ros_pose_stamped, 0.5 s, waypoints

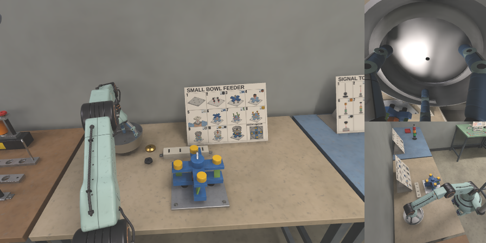R 600 109 62, -12 -13 -98, 71 -71 0, 129, tips 0 -72 147, 64 37 148, -62 36 148. Base. Camera -298 -199 718, 84 0 -54, -3 -100 -5
pose: {position: {x: 0.5998, y: 0.1087, z: 0.0622}, orientation: {x: 0.921, y: 0.380, z: -0.082, w: 0.036}}
gripper: {position: 0.1295}
thumb: {thumb_x: 0.0000, thumb_y: -0.0722, thumb_z: 0.1474}
index: {index_x: 0.0639, index_y: 0.0369, index_z: 0.1482}
middle: {middle_x: -0.0624, middle_y: 0.0363, middle_z: 0.1484}
base: {forward: 0.0000, left: 0.0000, turn_left: 0.000}

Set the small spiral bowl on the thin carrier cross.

pose: {position: {x: 0.5996, y: 0.1083, z: 0.0644}, orientation: {x: 0.921, y: 0.380, z: -0.081, w: 0.036}}
gripper: {position: 0.1419}
thumb: {thumb_x: 0.0000, thumb_y: -0.0912, thumb_z: 0.1404}
index: {index_x: 0.1034, index_y: 0.0547, index_z: 0.1216}
middle: {middle_x: -0.1046, middle_y: 0.0529, middle_z: 0.1206}
base: {forward: -0.0149, left: -0.0038, turn_left: -0.001}
